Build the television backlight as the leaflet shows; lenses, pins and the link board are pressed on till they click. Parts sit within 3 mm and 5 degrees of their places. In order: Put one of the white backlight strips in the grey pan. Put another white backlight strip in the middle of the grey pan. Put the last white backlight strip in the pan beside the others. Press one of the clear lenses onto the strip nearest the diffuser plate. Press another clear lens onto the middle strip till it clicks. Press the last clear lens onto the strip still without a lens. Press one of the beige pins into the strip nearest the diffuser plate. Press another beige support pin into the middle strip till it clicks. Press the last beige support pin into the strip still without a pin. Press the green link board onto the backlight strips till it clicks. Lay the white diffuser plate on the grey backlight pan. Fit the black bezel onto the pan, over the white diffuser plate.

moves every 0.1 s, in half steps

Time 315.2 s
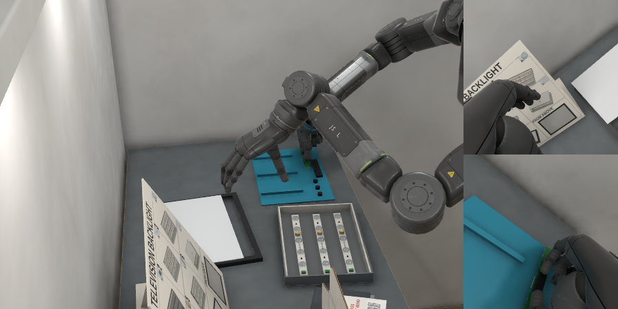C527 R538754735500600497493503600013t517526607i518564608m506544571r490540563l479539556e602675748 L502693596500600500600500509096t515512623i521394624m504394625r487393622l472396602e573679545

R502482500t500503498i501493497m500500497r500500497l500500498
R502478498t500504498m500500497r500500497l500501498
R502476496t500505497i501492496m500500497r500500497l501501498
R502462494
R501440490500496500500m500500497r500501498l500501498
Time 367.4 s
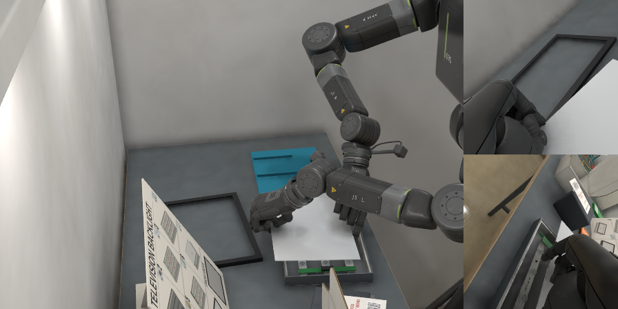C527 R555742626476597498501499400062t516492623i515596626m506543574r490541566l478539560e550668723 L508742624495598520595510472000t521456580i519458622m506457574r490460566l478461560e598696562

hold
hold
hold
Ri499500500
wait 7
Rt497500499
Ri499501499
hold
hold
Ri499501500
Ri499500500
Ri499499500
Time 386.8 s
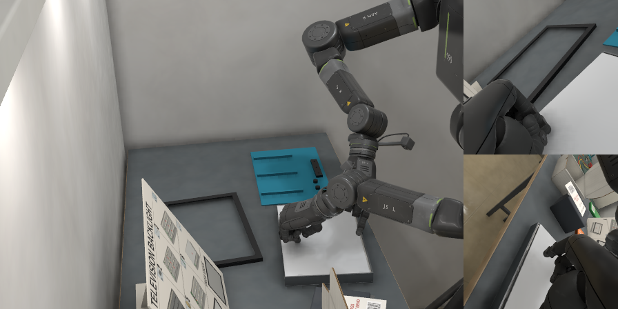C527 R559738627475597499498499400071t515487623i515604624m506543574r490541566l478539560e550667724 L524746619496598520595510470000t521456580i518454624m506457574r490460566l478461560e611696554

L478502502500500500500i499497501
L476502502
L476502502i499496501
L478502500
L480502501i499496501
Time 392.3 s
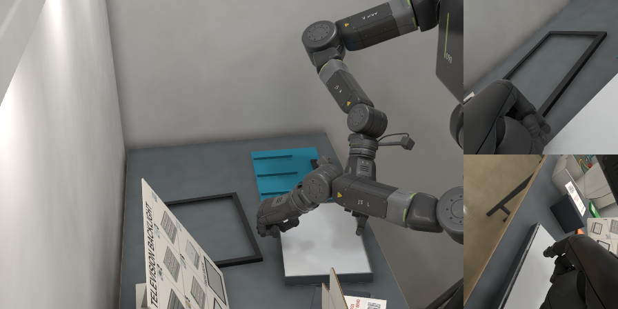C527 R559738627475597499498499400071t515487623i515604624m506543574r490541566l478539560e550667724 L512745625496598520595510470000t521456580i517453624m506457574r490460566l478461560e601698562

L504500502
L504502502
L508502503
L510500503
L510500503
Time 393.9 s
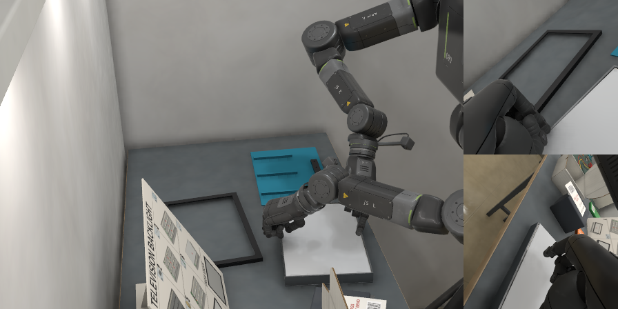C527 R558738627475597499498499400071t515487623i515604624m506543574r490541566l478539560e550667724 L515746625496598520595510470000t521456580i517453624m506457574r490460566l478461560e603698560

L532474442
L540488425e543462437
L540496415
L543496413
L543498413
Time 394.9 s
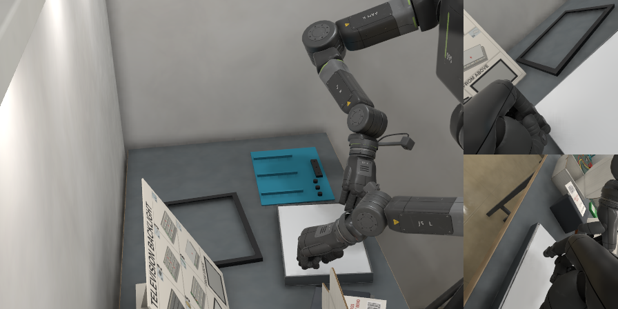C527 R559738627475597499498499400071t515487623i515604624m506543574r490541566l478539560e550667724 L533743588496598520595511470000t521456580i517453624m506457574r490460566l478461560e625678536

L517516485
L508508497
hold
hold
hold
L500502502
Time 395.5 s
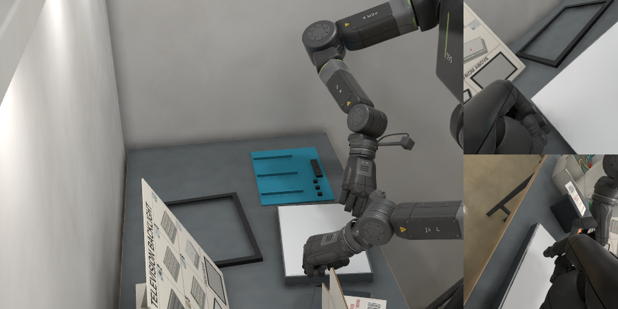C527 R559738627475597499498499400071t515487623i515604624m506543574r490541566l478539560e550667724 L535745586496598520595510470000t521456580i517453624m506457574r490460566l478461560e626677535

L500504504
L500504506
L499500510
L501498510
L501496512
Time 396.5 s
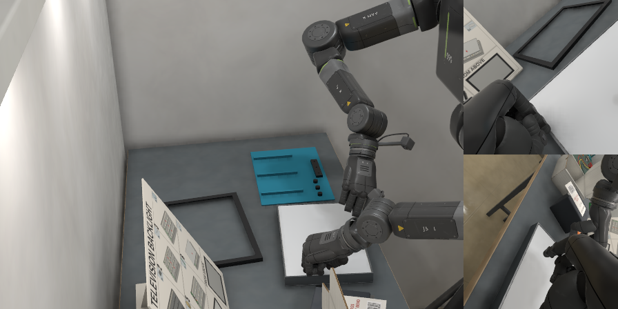C527 R559738627475597499498499400071t515487623i515604624m506543574r490541566l478539560e550667724 L535746589496598520595510470000t521456580i517453624m506457574r490460566l478461560e626679536

hold
Li500497501
hold
Li499498501
L500494502
L500488502
L500480502
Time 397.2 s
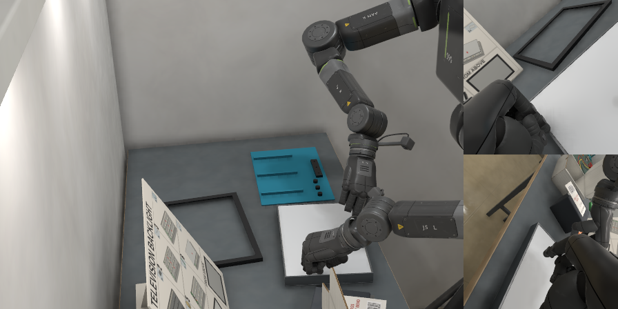C527 R559738627475597499498499400071t515487623i515604624m506543574r490541566l478539560e550667724 L535745589496598520595510470000t521456580i517452625m506457574r490460566l478461560e626679536

L502474502i500499500
L502468502i500499500
L502466502
L502456498i500498501
L503440492498496500500i500498501
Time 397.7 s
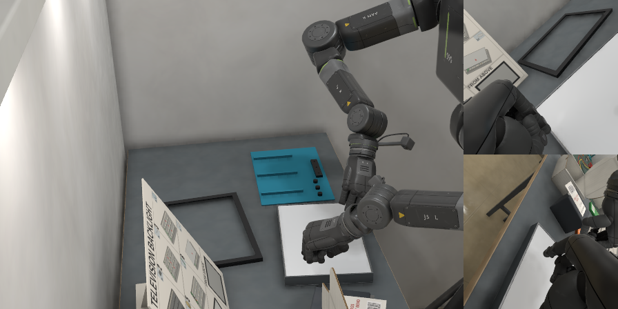C527 R559738627475597499498499400071t515487623i515604624m506543574r490541566l478539560e550667724 L535737588496598520595510470000t521456580i518453624m506457574r490460566l478461560e626676534

L505414486494494500500
L508392478490492497500
L510374475490490497500
L510368471490488497500
L510366471490488497500
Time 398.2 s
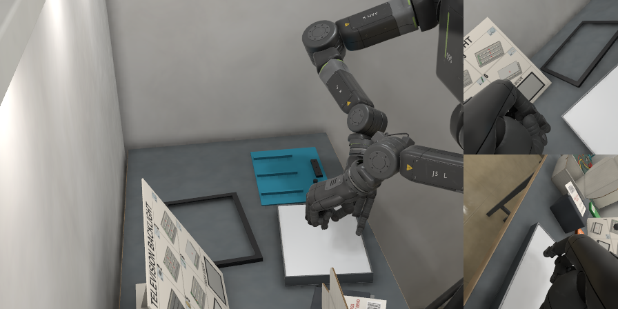C527 R559738627475597499498499400071t515487623i515604624m506543574r490541566l478539560e550667724 L537710582496599512597507477000t521456580i518452625m506457574r490460566l478461560e628663529

L508366471490488495500
L508366471490490495500
L508368471488490495500
L510372473490490495500
L508384477490490495500
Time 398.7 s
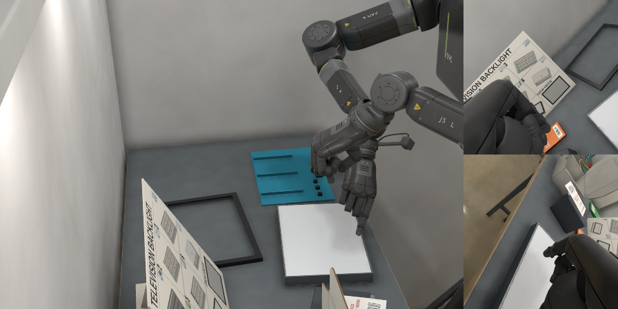C527 R559738627475597499498499400071t515487623i515604624m506543574r490541566l478539560e550667724 L539679574498600504599502486000t521456580i518452625m506457574r490460566l478461560e627653527

L507404480492492495500
L505424484494494498500
L505448488496496498500
hold
L502490500
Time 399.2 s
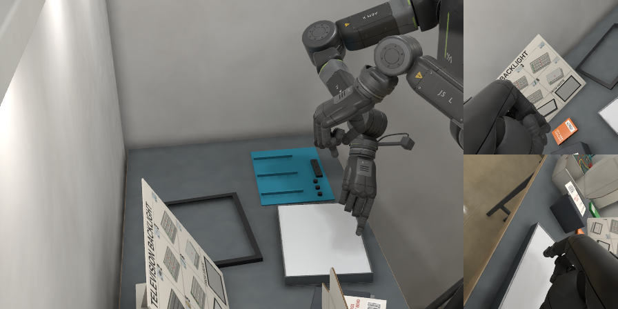C527 R559738627475597499498499400071t515487623i515604624m506543574r490541566l478539560e550667724 L540665570500600500599500490000t521456580i518452625m506457574r490460566l478461560e621652528

hold
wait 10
R475498510500514498500t500506501i500495501
R448498520500530494500t500511502i500489501
R420496530501548492500t500513501i500488500
R407496535499556490500t500511498i500492498
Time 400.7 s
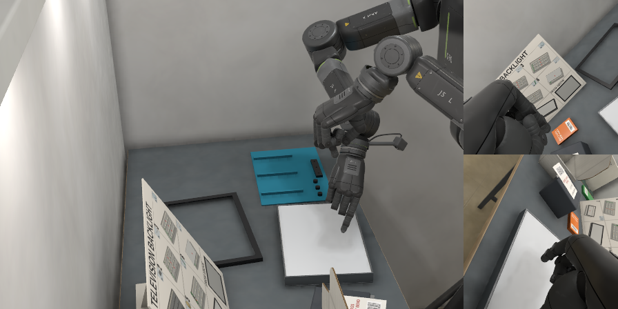C527 R550738630479598504481500402055t515498625i515592626m506543574r490541566l478539560e550668727 L540665570500600500599500490000t521456580i518452625m506457574r490460566l478461560e621652528

R399496539497562490500t500511492i500492490e505506520
R397496541497562490500t500512485i500489483
R395494540497562490500t501510485i501490485
R393496542495564490500t501510490i501490492
R395498542493562491500t501512496i501490498e502506500
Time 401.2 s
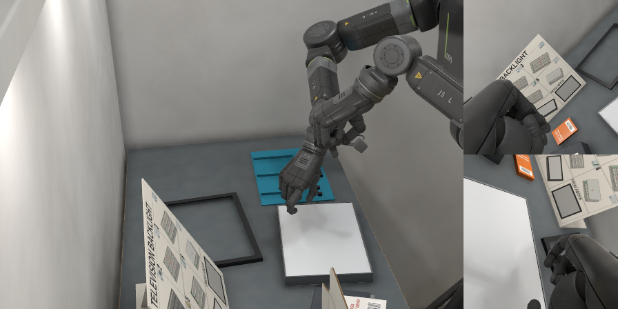C527 R525737639492599509435501424028t516516608i516576608m506543574r490541566l478539560e552670731 L539665570500600500599500490000t521456580i518452625m506457574r490460566l478461560e621652528

R395498542492562493500i501495500e500504494
R397500541492562493500t501503499i501496500e499504486
R399506541490562493500e501510480 Le504492498
R407520539490558495500i500498500
R419534536492550497500t500502500
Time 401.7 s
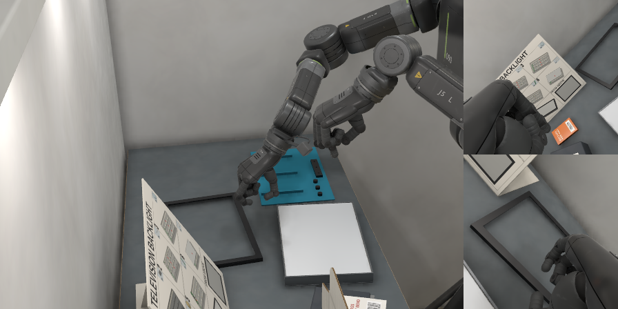C527 R500739649502600503406503466017t517523606i517568608m506543574r490541566l478539560e552672728 L539665570500600500599500490000t521456580i518452625m506457574r490460566l478461560e622651527

R450550522496530500500t499501500i500497499
R477552512498514500500t501510497i502489495m500500498r500500498l501501498
R498536502t500501500i500499500m500500501r500499500l501500500
Ri499504502m500500501r500500501
R502500500500500502500l500500501
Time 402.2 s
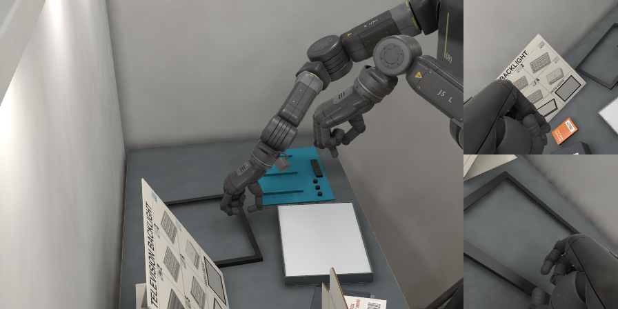C527 R494748652503600501402503480011t517528606i518565607m506543574r490540566l479539559e554677723 L539665570500600500599500490000t521456580i518452625m506457574r490460566l478461560e622651527

hold
hold
R504508500
R504518496
R506526494
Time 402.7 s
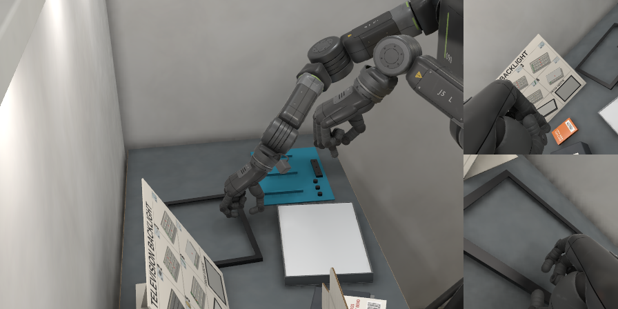C527 R494750651503600501402503480014t517526606i517568608m506543574r490540566l479539560e554678723 L539665570500600500599500490000t521456580i518452625m506457574r490460566l478461560e622651527

R504524496
R504524498
R502522498
R502518500e501504488
R502512502
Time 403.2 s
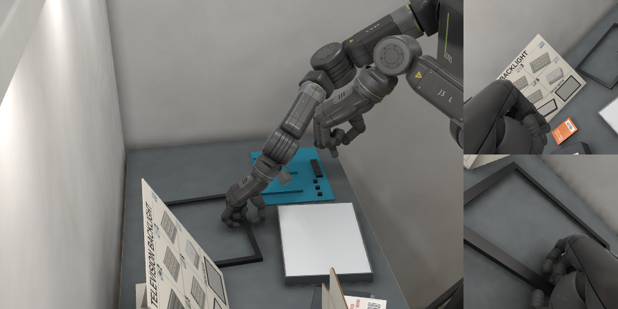C527 R495756650503600501402503480014t517526606i517568608m506543574r490540566l479539560e556680720 L539665570500600500599500490000t521456580i518452625m506457574r490460566l478461560e622651527

hold
R502502502500502500500
hold
hold
Rt500502500i500498500
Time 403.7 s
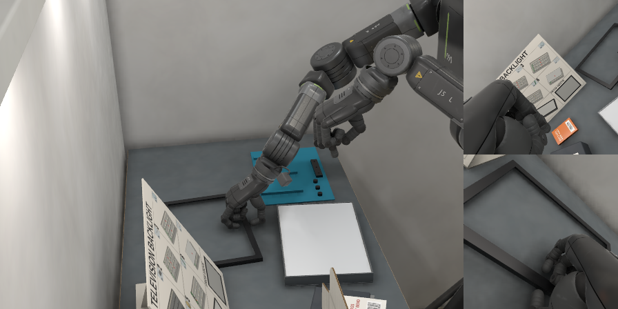C527 R494757650502600501402502481014t517526606i517567607m506543574r490540566l479539560e555680719 L539665570500600500599500490000t521456580i518452625m506457574r490460566l478461560e622651527

Rt500505500i500496500
hold
Ri500496501
Rt500497500i500496501
Ri500495500
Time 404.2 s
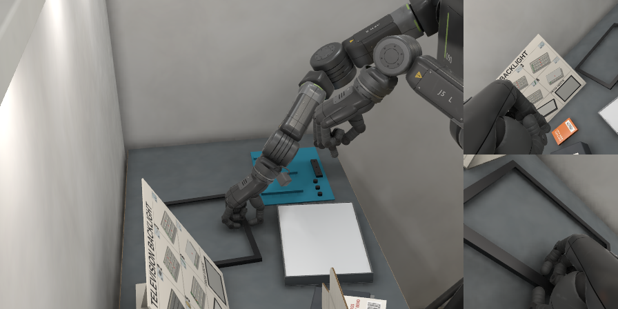C527 R494757650502600501402502481009t517529606i518563608m506543574r490540566l479539560e555680719 L539665570500600500599500490000t521456580i518452625m506457574r490460566l478461560e622651527

Ri500495500
Ri500495500
Ri500495500
Ri500495500
Ri500495500
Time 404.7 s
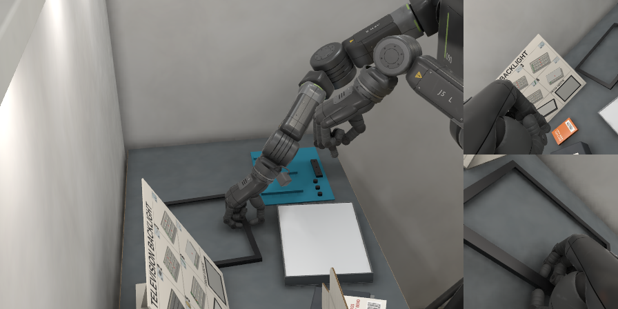C527 R494757650502600501402502481008t517527606i518558608m506543574r490540566l479539560e555680719 L539665570500600500599500490000t521456580i518452625m506457574r490460566l478461560e622651527

Ri500495500
Ri501495500
Rt500501500i500499499
Rt501505498i501496497m500500499r500500498l500500499
Rt501510497i502492495m500500497r500500497l500500497
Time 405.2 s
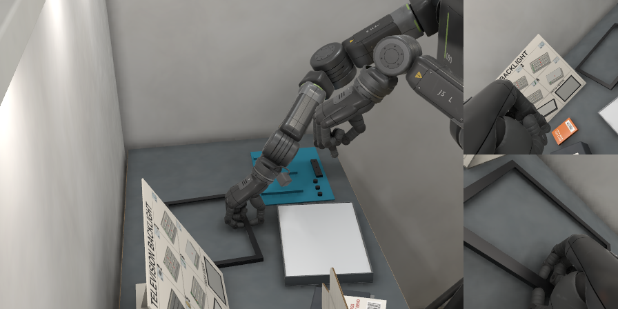C527 R494757650502600501402503481004t518529606i519554607m506543574r490540565l479539559e555680719 L539665570500600500599500490000t521456580i518452625m506457574r490460566l478461560e622651527

R504500502t501511496i502490494r500500497
R504496500m500500497r500500497l501501497
R504492500t501509496i501488494m500500497r500500497
R502484500t501508497i501490496m500500497r500500497l501501498
R500478502t501509497m500500497r500500497l500500498
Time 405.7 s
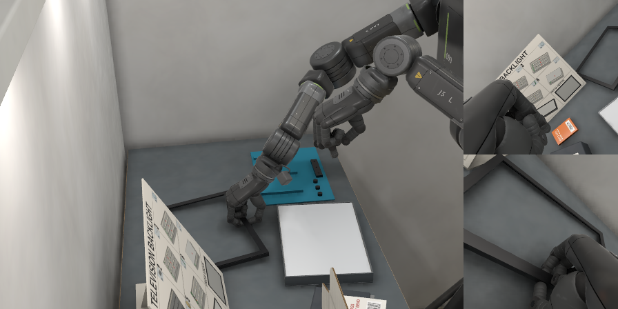C527 R495756650503600501402503481000t518536604i520548605m506543569r490540561l479540555e555680720 L539666570500600500599500490000t521456580i518452625m506457574r490460566l478461560e622651527

R502476502t501510496i502491495m500500497l500500498
R502472504t501511496i502490494m500500497r500501497l500500498
R506450504m500500497l500501498
R513428509
R542420531500502500500m500501498r499501498l500501499e491466566
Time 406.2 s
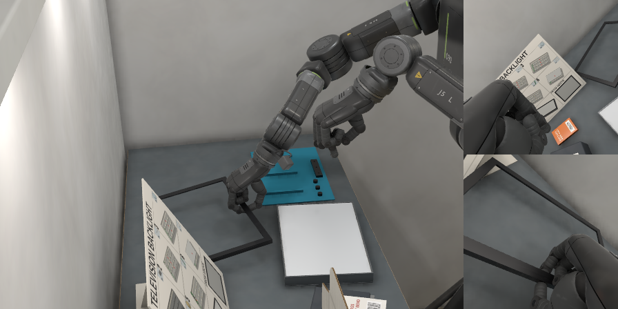C527 R496745651503600501402503481000t517537605i520548607m506544564r490541557l479541552e554676724 L539665570500600500599500490000t521456580i518452625m506457574r490460566l478461560e622651527

R576430558500504500500e501472592
R604454580500506500500e518484610
R618478587500506500500e532498609
R622494589500506500500e541506601
R624500585500506498500e545508594
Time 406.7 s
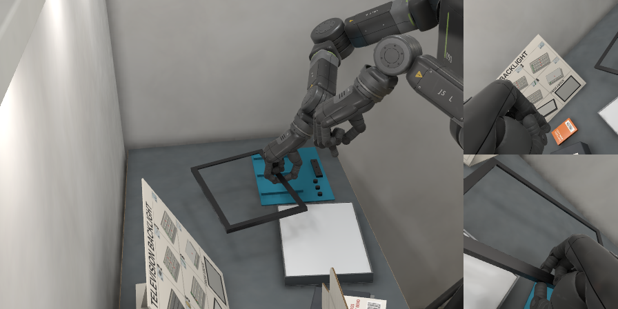C527 R521736670502600500401502486000t517537605i520548607m506545563r490542556l478542551e558673748 L539665570500600500599500490000t521456580i518452625m506457574r490460566l478461560e622651527

R629502568500508498500e545514573
R633502540500508498500e537522543
R624502483500508500500e511540481
R601502429500508500500e488552419
R575500383500508498500e475560370
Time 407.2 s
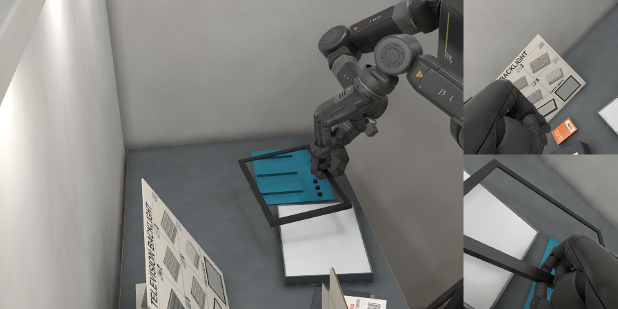C527 R547737671502600500400502491000t517537605i520548607m506545563r490542556l478542551e564680752 L540665571500600500599500490000t521456580i518452625m506457574r490460566l478461560e622651527

R554500366500508498500e481554348
R544502361500506500500e492544341
R542502363500506500500e503534344
R541510375500506500500e514528359
R536520392e523524381
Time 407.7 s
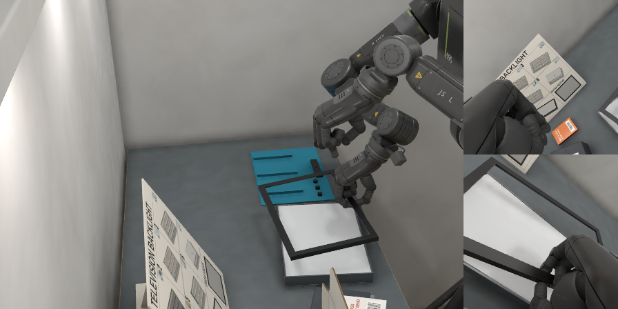C527 R558738638503600500400503497000t517537605i520548607m506545563r490542556l478542551e562690716 L539666570500600500599500490000t521456580i518452625m506457574r490460566l478461560e622651527

R523536430e524520424
R513542465498502502500i503489492r500501500e521516461
R505532490
hold
hold
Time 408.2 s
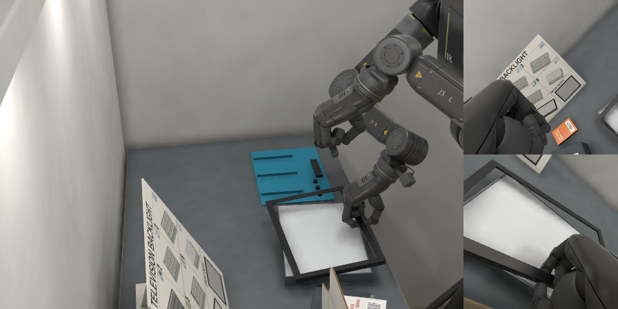C527 R561745628502600500400502499000t517537605i520548607m506545563r490543556l478542551e566694705 L540665570500600500599500490000t521456580i518452625m506457574r490460566l478461560e621651527

R500498502
hold
hold
hold
hold
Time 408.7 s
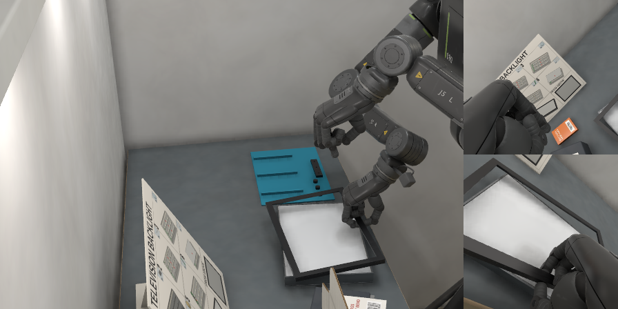C527 R561745628502600500400502499000t517537605i520548607m506545563r490543556l478542551e566694706 L540665570500600500599500490000t521456580i518452625m506457574r490460566l478461560e621651527

R500498502
hold
hold
R500498500500504500500
R500498500500508502500e515514491
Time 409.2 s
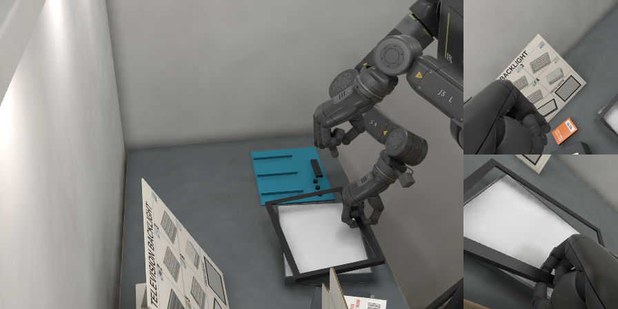C527 R561745628503600500400503501000t517537605i520548607m506545563r490543556l478542551e566694705 L540665570500600500599500490000t521456580i518452625m506457574r490460566l478461560e621651527

R502498498500512502500e523522488
R504498498500516502500
R502496498500516502500
R502496498500514502500
R500498500500512502500
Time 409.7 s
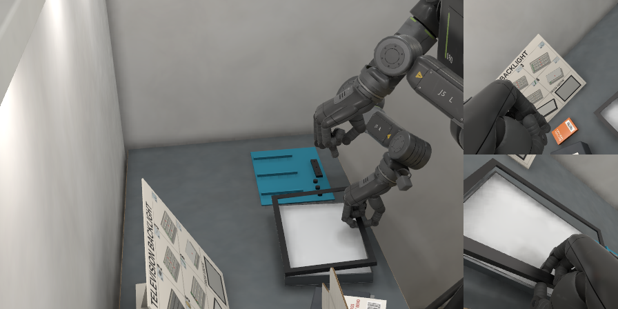C527 R561745627501600500401501512000t517537605i520548607m506545563r490543556l478542551e570697702 L540665570500600500599500490000t521456580i518452625m506457574r490460566l478461560e621651527

R502498500500510502500
hold
hold
R500498502500500500500
hold
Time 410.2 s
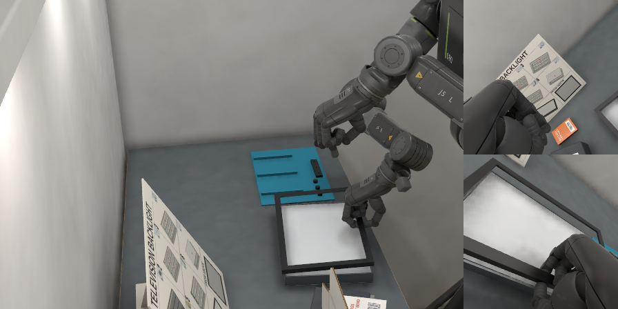C527 R561745627501600500401501516000t517537605i520548607m506545563r490543556l478542551e571698701 L540665570500600500599500490000t521456580i518452625m506457574r490460566l478461560e621651527

hold
R500504500
R502508498502500498500
R502512498
R502512498
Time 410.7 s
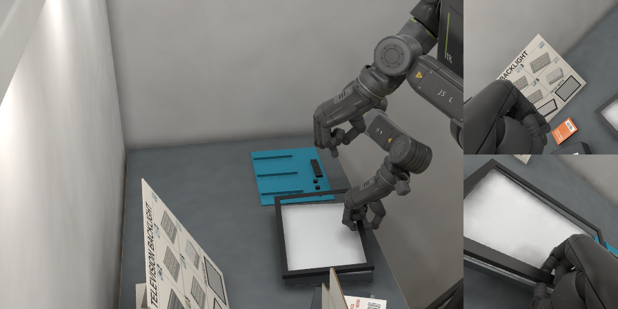C527 R562747626502600501401502516000t517537605i520548607m506545563r490543556l478542551e572698700 L540665570500600500599500490000t521456580i518452625m506457574r490460566l478461560e621651527

R500512500
R502510502
R506506506
R509502511
hold
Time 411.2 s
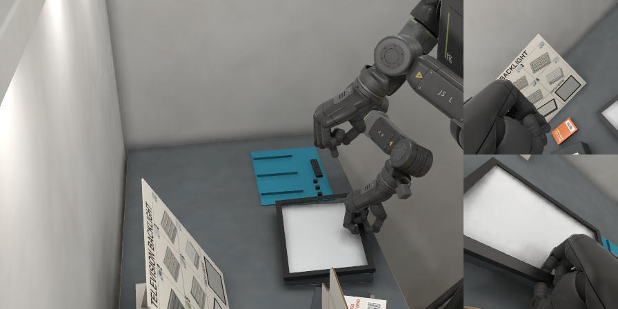C527 R562749627502600501401502516000t517537605i520548607m506545563r490543556l478542551e573699701 L540665570500600500599500490000t521456580i518452625m506457574r490460566l478461560e621651527

R506500506
R504504504496500500500
R506506502494500500500
R504504502494500500500
R504502500
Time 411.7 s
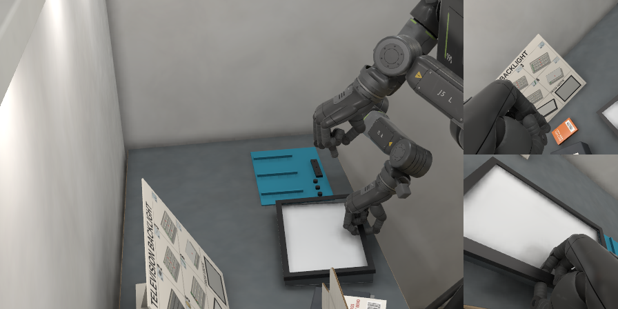C527 R562751627502600498401502516000t517537605i520548607m506545563r490543556l478542551e573700703 L539665570500600500599500490000t521456580i518452625m506457574r490460566l478461560e621651527

hold
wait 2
R502498500498500500500
R502498500496500498500
hold
R504498502496500498500
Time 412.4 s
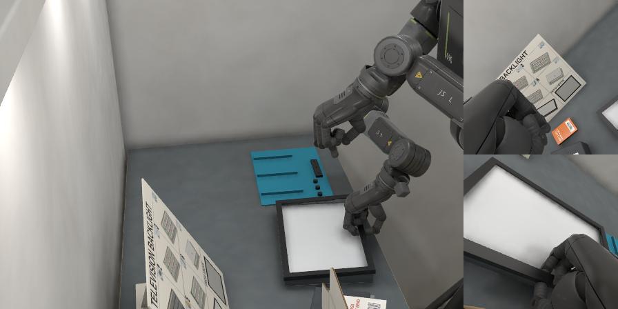C527 R562751627503600496401504516000t517537605i520548606m506545563r490543556l478542551e573700703 L540665570500600500599500490000t521456580i518452625m506457574r490460566l478461560e621651527

hold
R504498500498500498500
hold
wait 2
R504498502
R502498504
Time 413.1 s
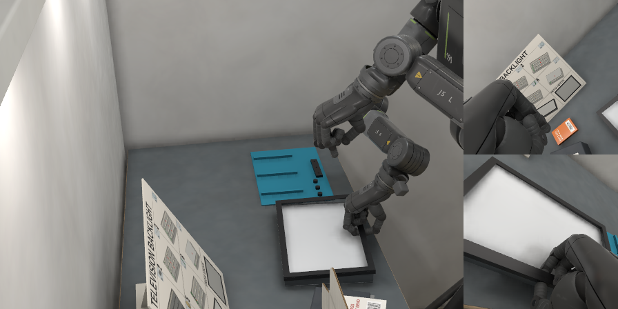C527 R563751627504600495401505516000t517537605i520548607m506545563r490543556l478542551e573700704 L539665570500600500599500490000t521456580i518452625m506457574r490460566l478461560e621651527

hold
R502496504
R502496506
R502498506
hold
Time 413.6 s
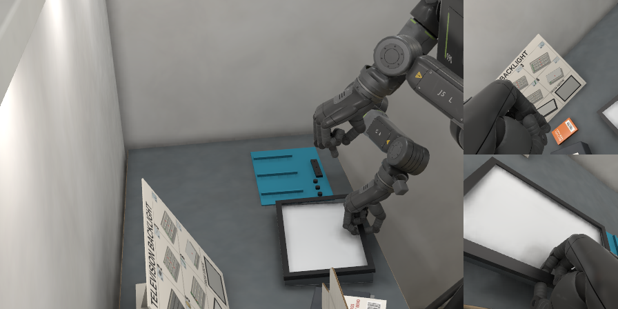C527 R562751627505600495401505516000t517537605i520548606m506545563r490543556l478542551e573700705 L539665570500600500599500490000t521456580i518452625m506457574r490460566l478461560e621651527

hold
hold
Rt500505498i501494496
Rt501500500i500499500
Rt500499500i500501500
Rt500498500i500501500
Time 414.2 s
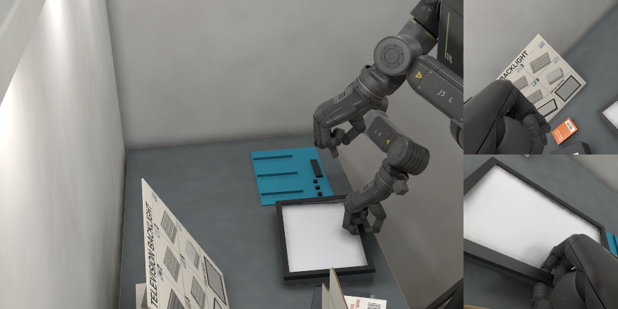C527 R563751627505600495401505516000t517536606i520550607m506545563r490543556l478542551e573700705 L540665570500600500599500490000t521456580i518452625m506457574r490460566l478461560e621651527

R502498502t500498500i500501500
Rt500497500i499502500
Rt500492501i498513500m500499504r500499502l500499501
Rt499487500i497521499r500498506l501497503
Rt499489501i497522499m500499507l501498505
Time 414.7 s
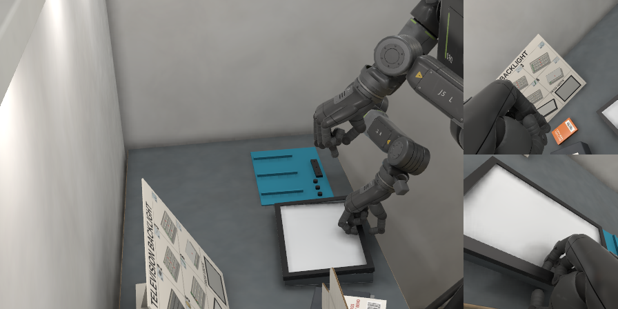C527 R563751627504600495401505516012t517527606i518563607m506544566r490541559l478540553e573701705 L540665570500600500599500490000t521456580i518452625m506457574r490460566l478461560e621651527

Rt500495500i498516499m500500506l500499503
Rt501501500i500501500m500500506r500500502l500500502
Rt501503500i501495501r500500502l501499502
Ri501493501r500500502l501499502
Rr500500502l500500502
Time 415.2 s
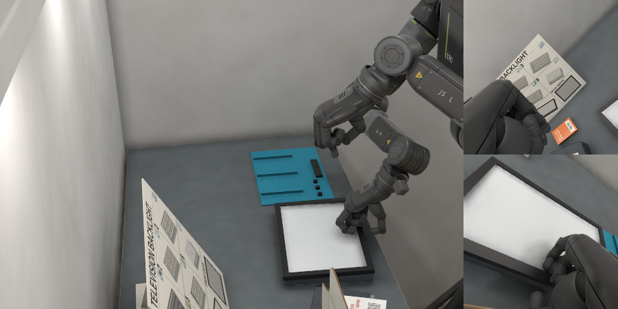C527 R563751627504600495401505516018t517524606i517571607m506543574r490541564l479538558e573701705 L540665570500600500599500490000t521456580i518452625m506457574r490460566l478461560e621651527

Ri500498501r500500502
hold
Rl500501501
hold
R502498502
hold
R500496502i499500500
R500496502
R500494502
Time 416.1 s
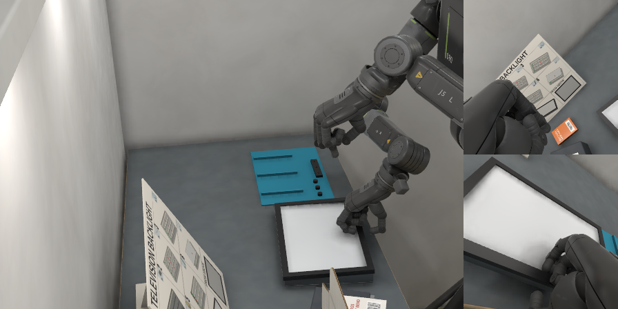C527 R563750627504600495401505516017t517524606i517569608m506543574r490541566l478539559e573700705 L540665570500600500599500490000t521456580i518452625m506457574r490460566l478461560e621651527

R502494502
R502494502
R504494502
R506496500
R510496501
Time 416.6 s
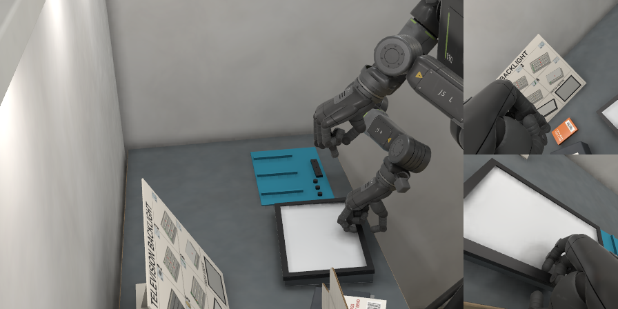C527 R563749627504600495401505516017t517524606i517569608m506543574r490541566l478539559e573700705 L540665570500600500599500490000t521456580i518452625m506457574r490460566l478461560e621651527

R514498501
R514498503
R510498503
hold
R500494502
